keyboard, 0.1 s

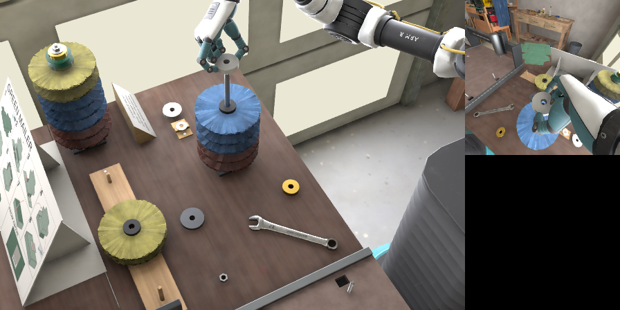R -11 906 898, 30 87 -40, -79 -2 -62, 29, tips 16 17 107, 16 77 108, 6 45 63, -10 42 56, -22 42 51. Base. Camera 1242, 0 81 59, 100 0 0

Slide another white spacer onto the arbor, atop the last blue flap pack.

> f6 x15
